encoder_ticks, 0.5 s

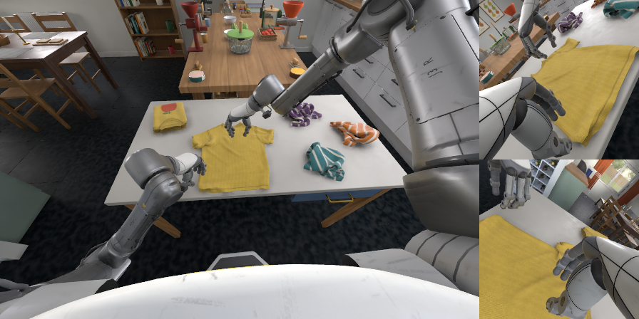R joints 109 36 -143 94 38 21 60, 647 -47 913, -1 0 -100, 18 98 -1, 38, tips 14 24 134, 25 78 136, 7 78 135, -11 78 132. L joints 12 24 -33 144 17 -101 24, 451 128 888, 1 0 -100, -87 49 0, 38, tips 14 -24 134, 25 -77 136, 6 -78 135, -11 -79 131. Torso joints 721. Base. Camera 130 -6 1412, 60 -5 -80, -9 -100 0
3284,2462,423,3119,2479,2286,2734,38,14,24,134,25,78,136,7,78,135,-11,78,132,2187,2321,1668,3686,2247,902,2325,38,14,-24,134,25,-77,136,6,-78,135,-11,-79,131,721,0,0,2048

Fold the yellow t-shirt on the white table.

3271,2342,434,2980,2492,2308,2835,38,14,24,134,25,78,135,7,78,135,-11,78,132,2213,2378,1718,3664,2444,974,2189,38,15,-23,134,25,-78,136,6,-77,135,-11,-79,131,722,0,0,2048
